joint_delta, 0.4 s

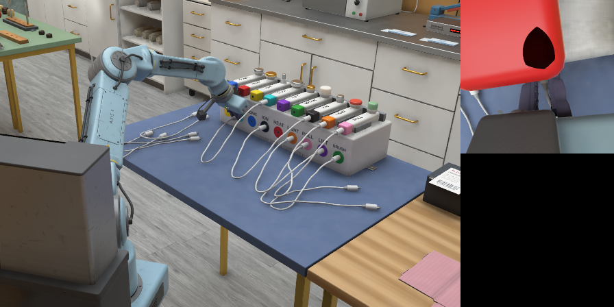R joints -23 53 -60 78 38 48 -21, 738 -136 56, 45 -29 -84, -55 -84 0, 12. Torso joints 343. Camera -833 -489 706, 88 20 -44, 24 -97 2

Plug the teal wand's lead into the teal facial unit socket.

R499500499500500500501515
